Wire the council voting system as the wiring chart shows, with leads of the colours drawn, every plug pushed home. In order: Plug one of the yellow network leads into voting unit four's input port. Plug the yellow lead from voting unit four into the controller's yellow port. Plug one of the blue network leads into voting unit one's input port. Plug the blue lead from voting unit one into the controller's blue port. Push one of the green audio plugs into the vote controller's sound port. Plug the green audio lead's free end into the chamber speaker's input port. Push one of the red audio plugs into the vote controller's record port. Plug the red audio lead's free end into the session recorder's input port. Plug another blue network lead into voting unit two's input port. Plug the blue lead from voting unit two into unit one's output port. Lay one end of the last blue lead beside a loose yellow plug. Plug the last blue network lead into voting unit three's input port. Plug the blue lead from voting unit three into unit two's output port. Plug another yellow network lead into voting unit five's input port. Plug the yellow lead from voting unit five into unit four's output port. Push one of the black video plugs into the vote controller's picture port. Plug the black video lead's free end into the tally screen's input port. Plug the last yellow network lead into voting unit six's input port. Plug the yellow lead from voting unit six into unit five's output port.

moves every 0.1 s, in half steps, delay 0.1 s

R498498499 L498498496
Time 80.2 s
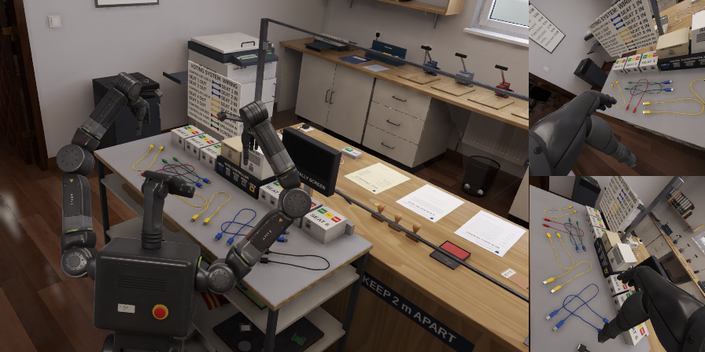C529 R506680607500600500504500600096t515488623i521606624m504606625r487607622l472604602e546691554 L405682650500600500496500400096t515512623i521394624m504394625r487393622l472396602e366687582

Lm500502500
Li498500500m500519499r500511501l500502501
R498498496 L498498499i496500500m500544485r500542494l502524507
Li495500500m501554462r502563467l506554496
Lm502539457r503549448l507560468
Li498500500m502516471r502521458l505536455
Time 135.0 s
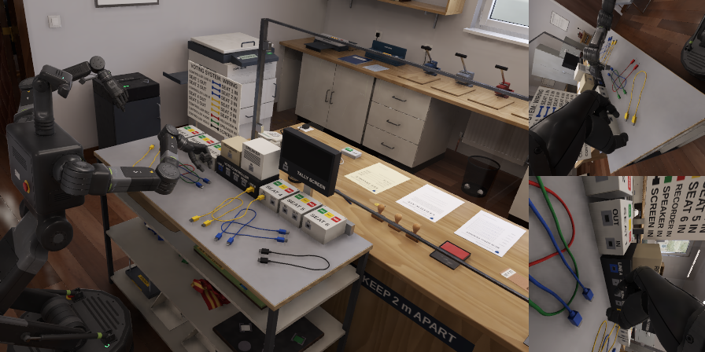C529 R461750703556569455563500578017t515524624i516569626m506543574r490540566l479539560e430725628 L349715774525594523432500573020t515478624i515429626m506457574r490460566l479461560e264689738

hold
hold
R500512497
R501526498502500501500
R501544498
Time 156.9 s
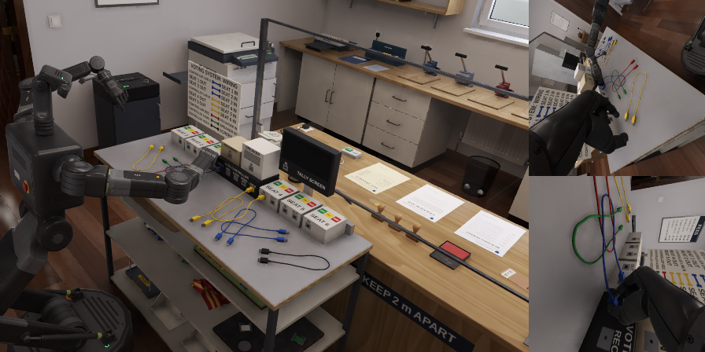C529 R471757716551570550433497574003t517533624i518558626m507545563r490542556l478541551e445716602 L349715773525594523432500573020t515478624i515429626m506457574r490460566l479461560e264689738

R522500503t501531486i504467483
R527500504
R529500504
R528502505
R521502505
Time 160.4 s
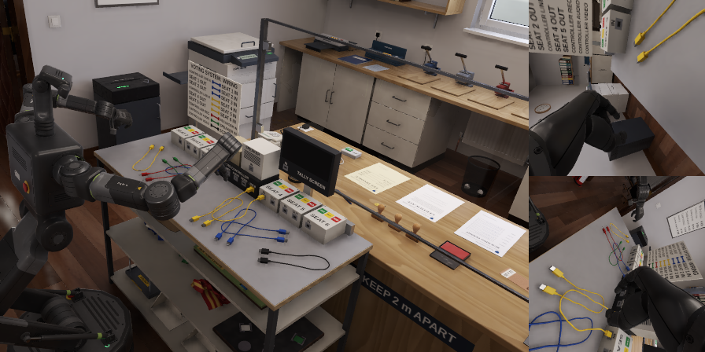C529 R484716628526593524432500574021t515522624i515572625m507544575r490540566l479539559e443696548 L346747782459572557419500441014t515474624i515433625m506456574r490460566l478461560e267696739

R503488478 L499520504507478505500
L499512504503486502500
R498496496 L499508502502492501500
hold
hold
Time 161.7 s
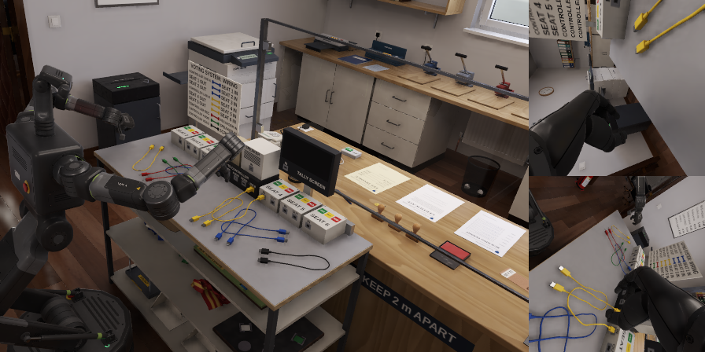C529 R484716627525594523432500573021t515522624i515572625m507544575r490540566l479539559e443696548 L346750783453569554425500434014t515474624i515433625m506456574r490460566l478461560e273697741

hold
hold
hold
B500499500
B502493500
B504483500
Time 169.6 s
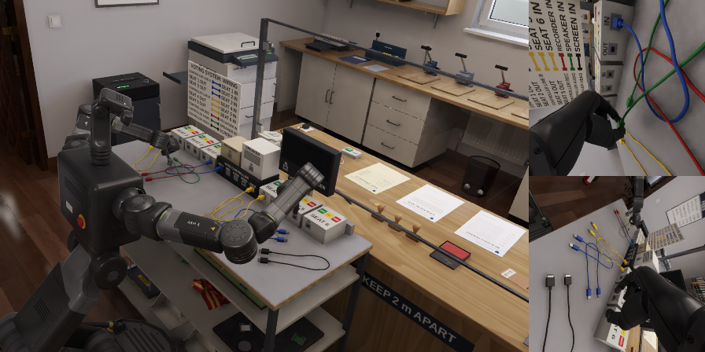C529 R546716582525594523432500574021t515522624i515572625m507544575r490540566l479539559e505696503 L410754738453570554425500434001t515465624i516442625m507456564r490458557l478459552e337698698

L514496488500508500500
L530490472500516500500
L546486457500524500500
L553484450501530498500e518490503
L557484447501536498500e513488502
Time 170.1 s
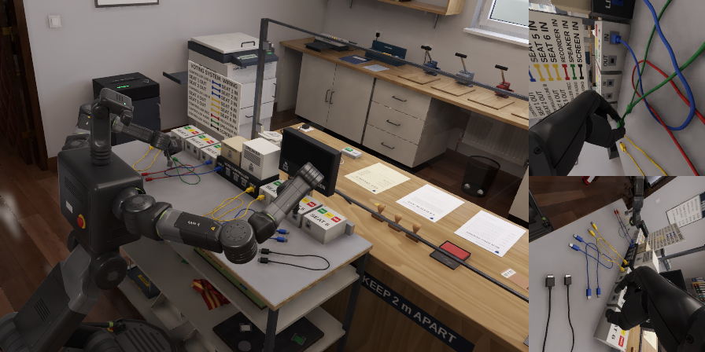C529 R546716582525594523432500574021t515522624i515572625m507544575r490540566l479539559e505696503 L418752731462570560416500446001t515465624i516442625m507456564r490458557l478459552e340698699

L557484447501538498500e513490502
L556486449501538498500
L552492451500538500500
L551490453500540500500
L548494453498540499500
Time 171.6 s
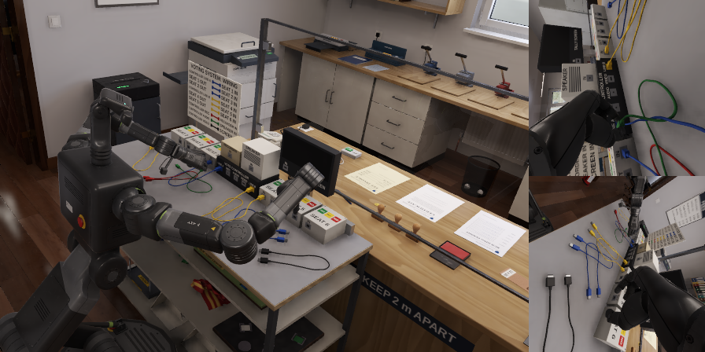C529 R546716582525594523432500574021t515522624i515572625m507544575r490540566l479539559e505696503 L460751698531569565409502540001t514465624i516443625m507455563r490457556l478458551e352695700

L554516455500540500500
L557520457498540499500
L568518467498538499500
L574518482498534499500
L567510506500524497500
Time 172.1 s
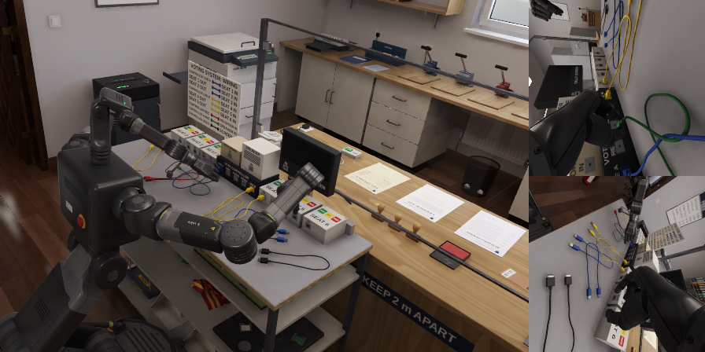C529 R546716582525594523432500574021t515522624i515572625m507544575r490540566l479539559e505695503 L477756687551569551427503569000t515464623i518443626m507455563r490457556l478458551e368691698

L549502525501512498500
L527496527t504487496i501513495m500500499
L513494517t503493498i499508497
Lt503494499i499507498
Lm500500501
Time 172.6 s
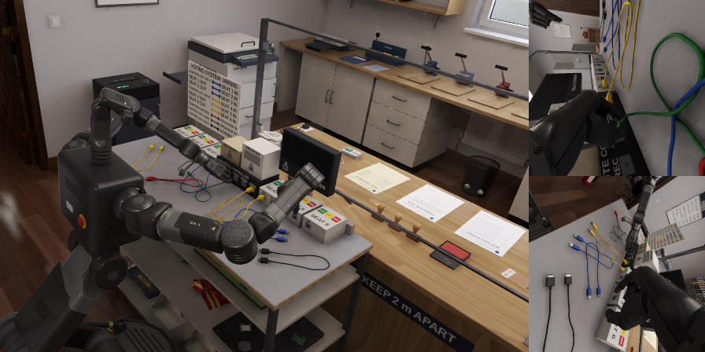C529 R546716582525594523432500574021t515522624i515572625m507544575r490540566l479539559e505695503 L487757691555569547433503574001t516465624i516443626m507455562r490457556l478458551e377685695

L497498500i501506498
Ll501501501
hold
hold
hold
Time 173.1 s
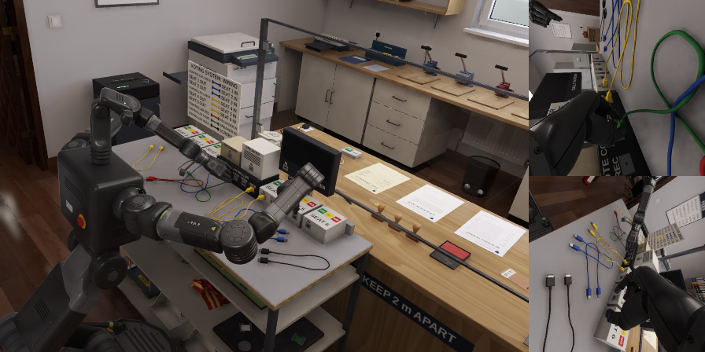C529 R547716582525594523432500574021t515522624i515572625m507544575r490540566l479539559e505695503 L487757691555569547433503574002t517465624i516442626m507455563r490457556l478459552e377685695

hold
L504500505499502502500
L509500509500502503500
L512496511
L507496510502500501500
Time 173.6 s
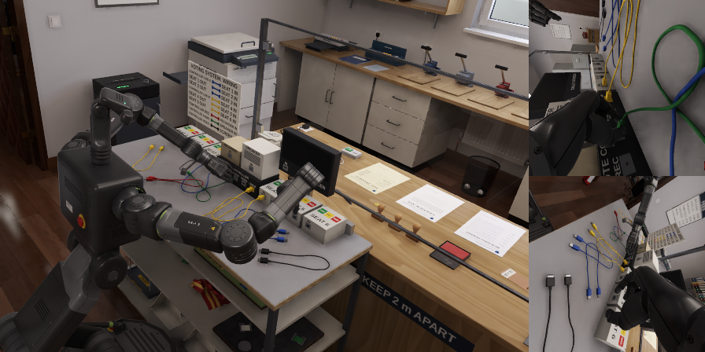C529 R547716582525594523432500574021t515522624i515572625m507544575r490540566l479539559e505695503 L488757693555570547434502575002t517465624i516442626m507455563r490457556l478459552e381681693

L506496512t500493498i501507498
L506496509
L505498506
L505498506t500492497i501508497
L503500507t499490497i501509497
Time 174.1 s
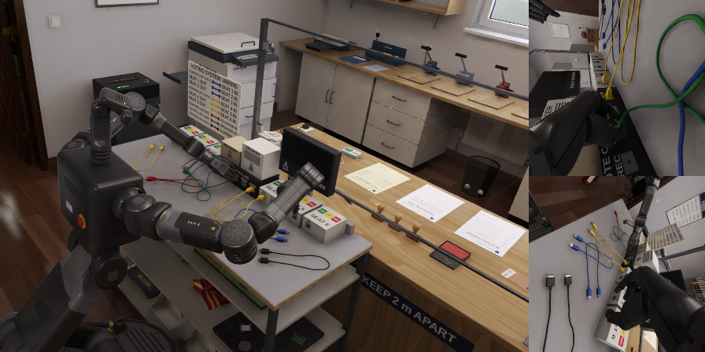C529 R546715582525594523432500574021t515522624i515572625m507544575r490540566l479539559e505695503 L490757694554570547434502575001t517465624i516443626m507455563r490457556l478459552e384679691

L503500507t499489496i502511496l500500499
Lt499487496i502513496m500500499
Lt499486495i502514495
Lt499484495i503516494
hold
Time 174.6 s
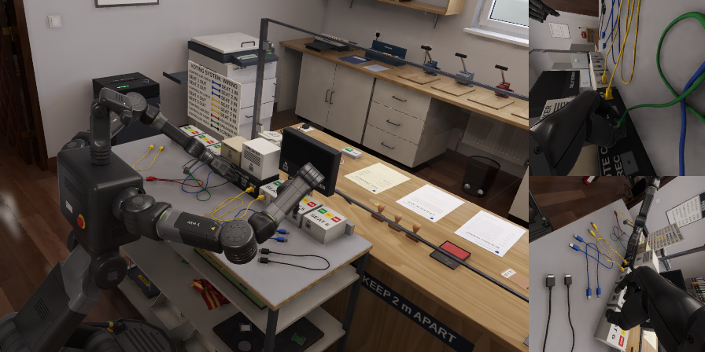C529 R546716582525594523432500574021t515522624i515572625m507544575r490540566l479539559e505695503 L490757695554570547434501575001t517464624i516443626m507455563r490457556l478459551e385679691

hold
L502498511
L504498515t500476490i503524488m500500501
L506498516t501470485i504530483
L506498519i505530483
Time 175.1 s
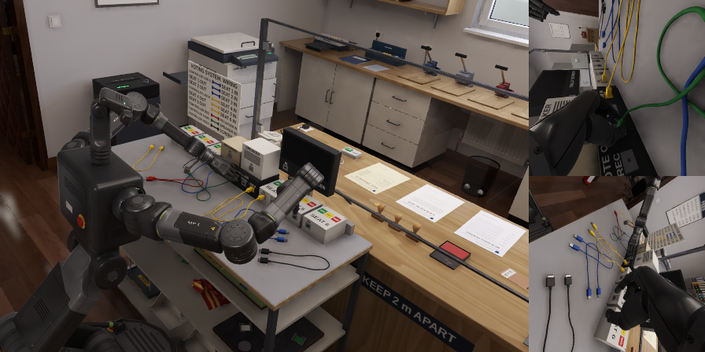C529 R546716582525594523432500574021t515522624i515572625m507544575r490540566l479539559e505695503 L491757696554570546434502575000t517464624i517443625m507455563r490457556l478459551e386678690

L507498525t502469485i506532483
L507498527t501470485m500500499
L509498526
L506500519
L508500516
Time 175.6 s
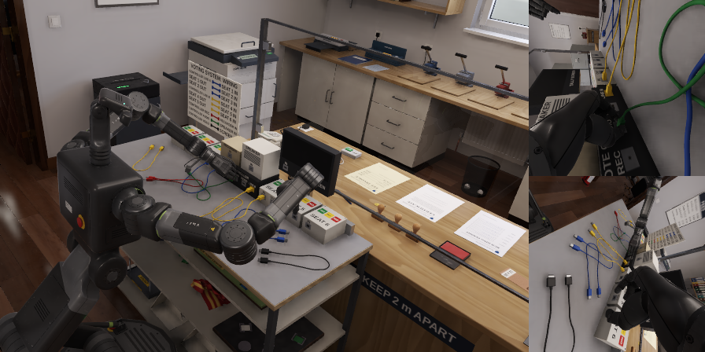C529 R546715581525594523432500574021t515522624i515572625m507544575r490540566l479539559e505695503 L492757697555570546434502575000t517462623i516442625m507455563r490457556l478459551e388677689

L511500513
hold
hold
hold
L503498507t499484494i503517493
L498498499500500500500t500499500i500500501
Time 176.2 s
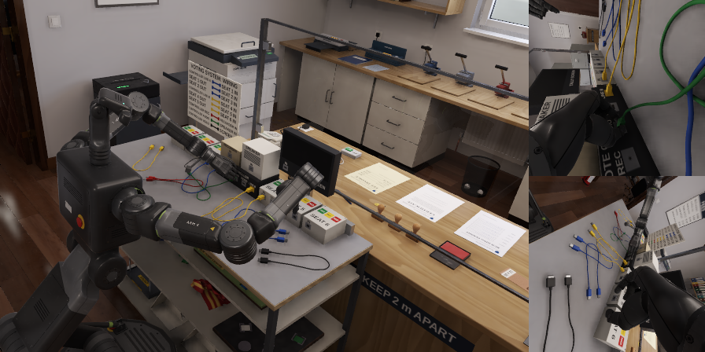C529 R546715582525594523432500574021t515522624i515572625m507544575r490540566l479539559e505695503 L492757697554570547434501575000t517464623i516443625m507455562r490457556l478459551e388678689

L498498499t500501500i500499500
L497494498t500501500i500499500
L485484487t500501499i500498499
L471468475500498500500t500501499i500498499
L461458472500486500500t499508500i499492500m500501504r500501502l500500502
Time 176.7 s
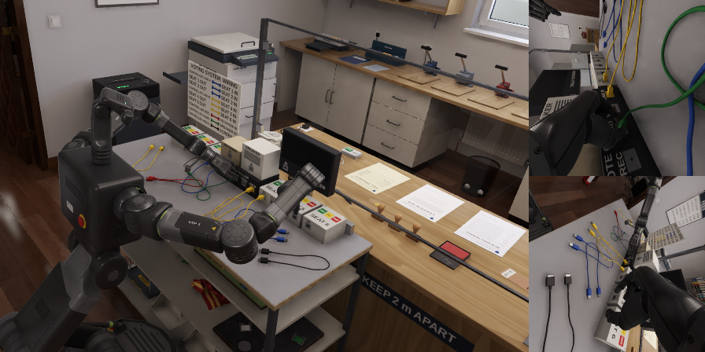C529 R547716582525594523432500574021t515522624i515572625m507544575r490540566l479539559e505695503 L490754695554570546434502575004t518466623i516440625m507455562r490457556l478459551e384676690

L457456474500474500500t498508501r500502506l500501503
L452464488500464500500m500501508l501502506
L452466505500460500500m500500505l501501503
L454470516500458500500m499499504r500500502
L458476521501460498500t499500500m499500502r500500502l500500502
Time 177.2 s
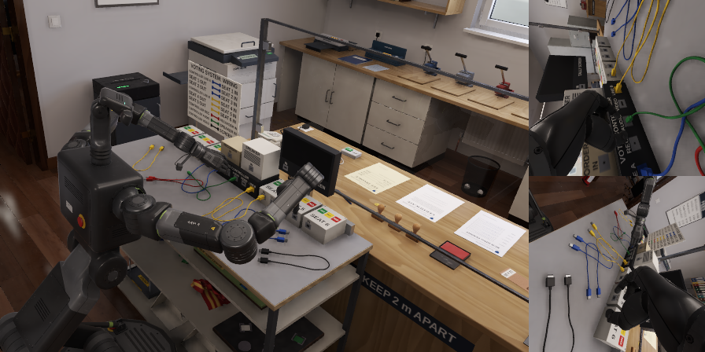C529 R546716582525594523432500574021t515522624i515572625m507544575r490540566l479539559e505695503 L477745694536570561413502549015t516475624i515432626m506456571r490459563l478460556e369684697

L458482521500460500500m500500502
L458486524502460501500m500500502r500500502
L459490523502460501500m500500502r500500502l501500502e500494500
L461494524502458501500e504494498
L461494524500458500500m500500501e506496499
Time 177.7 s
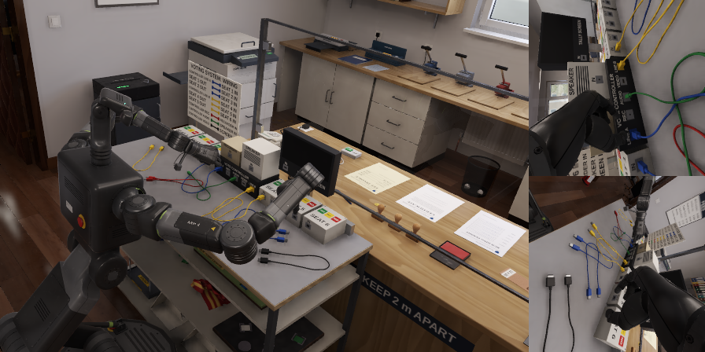C529 R547716582525594523432500574021t515522624i515572625m507544575r490540566l479539559e505696503 L466742700512570571401501516015t515474624i515432626m506456573r490459566l479461559e366685697

L460494525500458500500m500500501e506498499
L458500524502460501500e508496499
L458502524502460501500
L460506525502460501500
L459508527499460502500
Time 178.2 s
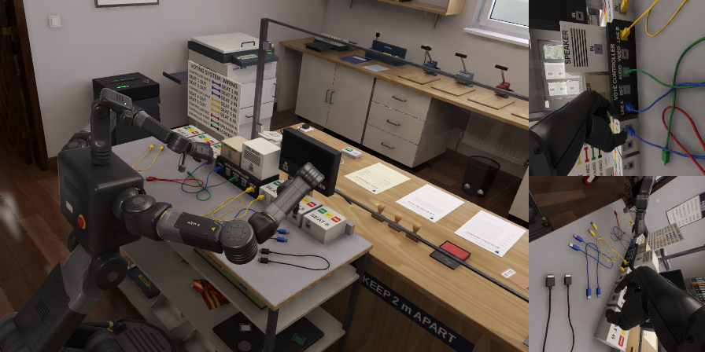C529 R546716582525594523432500574021t515522624i515572625m507544575r490540566l479539559e505696503 L456743706489570571401501484015t515474624i515432626m506456574r490459566l479461559e368685697

L457512529499460502500
L455518529500460500500
L452528530502460501500e516512499
L455532529502462501500e516512499
L464538523500474500500
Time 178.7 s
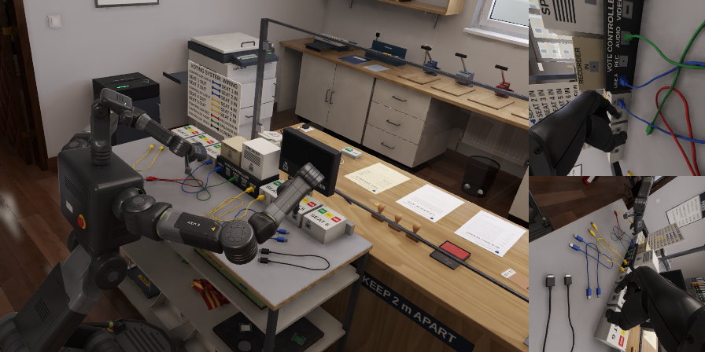C529 R546716582525594523432500574021t515522624i515572625m507544575r490540566l479539559e505695503 L444749714464570562414500449015t515474624i515432626m506456574r490459566l479461559e370687697

L471542516500486500500
L483534510
L493520503
L498506499500500500500
hold
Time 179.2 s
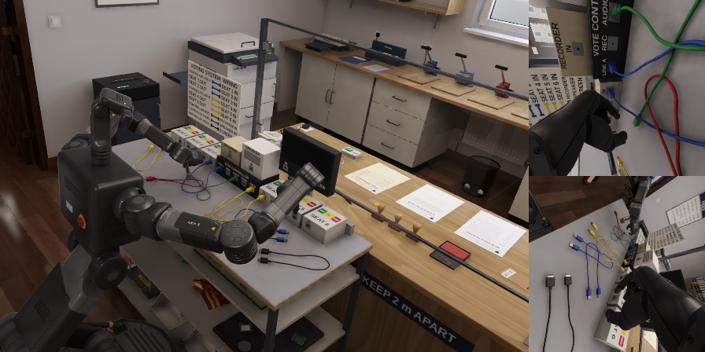C529 R546716582525594523432500574021t515522624i515572625m507544575r490540566l479539559e505695503 L441756715461569561416500446015t515474624i515432626m506456574r490459566l479461559e370691698

hold
L497500500
hold
hold
L497506505500498500500
L495518507500494500500
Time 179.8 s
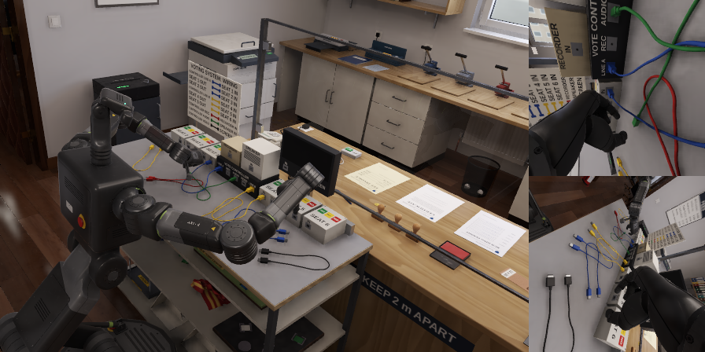C529 R547716582525594523432500574021t515522624i515572625m507544575r490540566l479539559e505695503 L441756715461569561416500446015t515474624i515432626m506456574r490459566l479461559e370692698

L493530510502490501500
L495536511502488501500
L497536505500490500500e522516496
L501530498500494500500
L502518494
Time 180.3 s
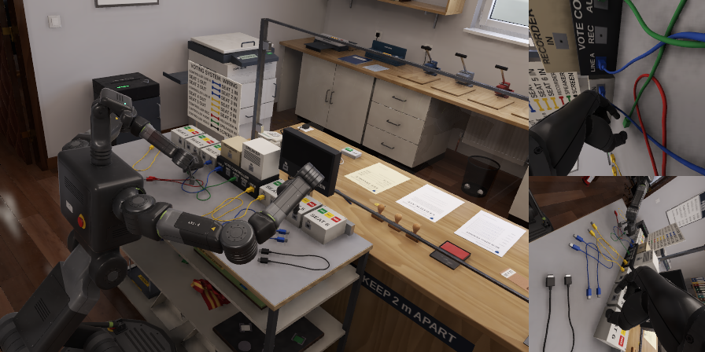C529 R547716582525594523432500574021t515522624i515572625m507544575r490540566l479539559e505695503 L441764717456569557421500439015t515474624i515432626m506456574r490459566l479461559e375696697

L503508492
L502500494
hold
L498500499t501499500i500501499
hold
hold
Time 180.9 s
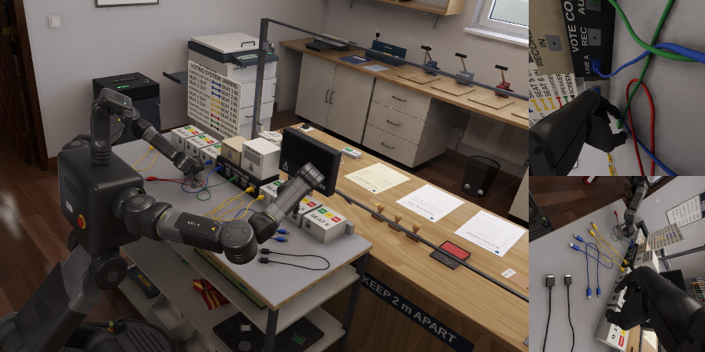C529 R546716582525594523432500574021t515522624i515572625m507544575r490540566l479539559e505695503 L442766716455569557421500439015t514474624i515433625m506456574r490459566l479461559e376697697

Lt501498500i500501500
Lt501493499i501507499m500500498r500500499l500500499
Lt502486497i502513497m500500497r500500497l500500497
Lt503484495i503516495m500500497
Lt502487496i502512496m500500497r500500497l501499497
Lm500500497r500500497
Li501510497m500500497l501499498
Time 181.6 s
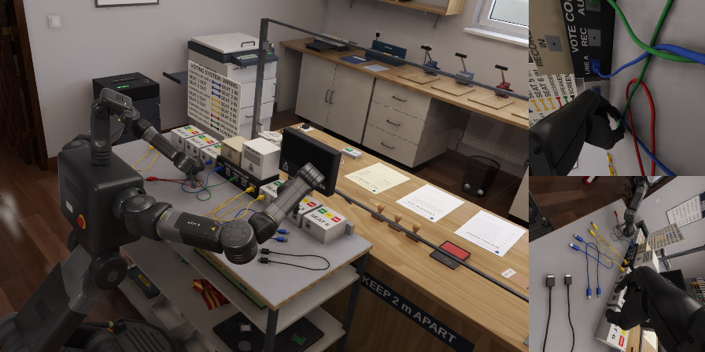C529 R547716582525594523432500574021t515522624i515572625m507544575r490540566l479539559e505695503 L442766716455569557421500439000t515464622i516441623m506456570r490459562l479460556e376697697

Lm500500497r500499497l500500498
Lt501490497i502511497m500500497l500500498
Lm500500497r500499497l500500498
hold
Lt501488496i502512496m500500497r500499498l500499498
L497498500
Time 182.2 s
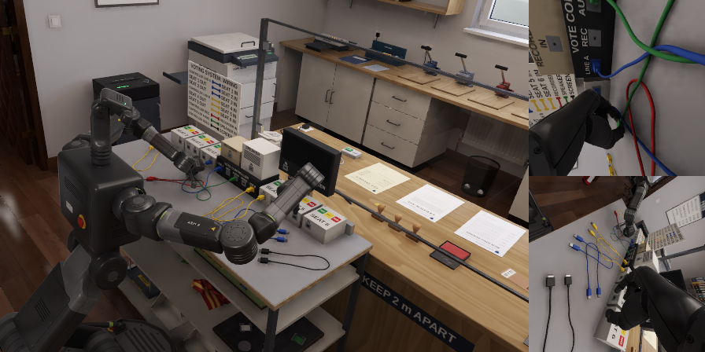C529 R546716582525594523432500574021t515522624i515572625m507544575r490540566l479539559e505695503 L442766716456569557421500439000t515464622i516442624m507456565r490458557l479459552e376697697

L496490499
L494480498t502489497m500499499r500499499
L487466491t501494499i501507498
L477462477500506500500t500497499i500503499
L462468460500518500500t500496499i500504499m500500501
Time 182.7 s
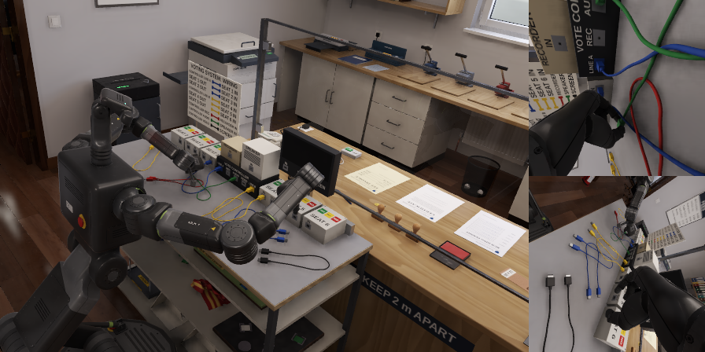C529 R547716582525594523432500574021t515522624i515572625m507544575r490540566l479539559e505695503 L440761714456569557421500439001t515464623i516441624m507455562r490457556l478458551e373694698

L454478450500528500500e441480510
L461482445500534500500i501505499l500500501e447482506
L476480444500536500500e459482503
L492478445500536500500
L503478448499536502500
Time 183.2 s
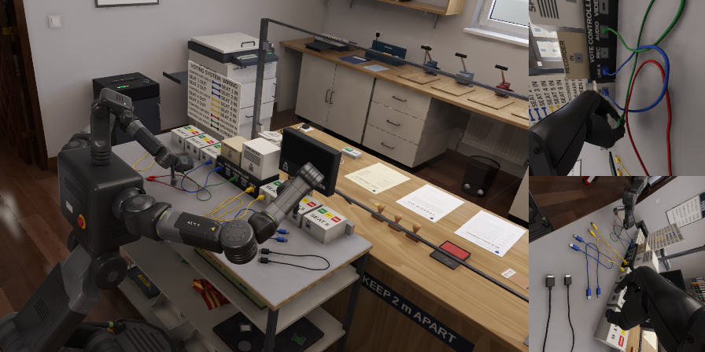C529 R546715582525594523432500574021t515522624i515572625m507544575r490540566l479539559e505696503 L433756702473569567407500462001t516464623i516440625m507455563r490457556l478458551e361690699

L512474452500534500500r500500501
L515474454500534500500
L519476457500536500500
L523476457500536500500
L525474459500534500500e492482497
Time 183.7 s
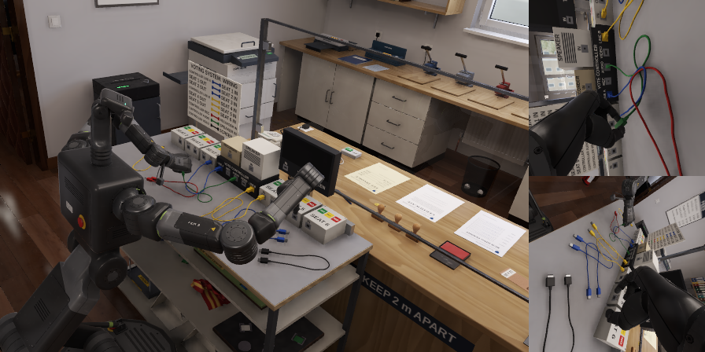C529 R546716582525594523432500574021t515522624i515572625m507544575r490540566l479539559e505696503 L439749689497568573400500496001t515464623i516441625m507455563r490457557l478458552e358687699

L524472456498534499500e493476495
L522476459498532499500
L521478464500526500500
L517482473500518500500
L511486481498512499500t502495499
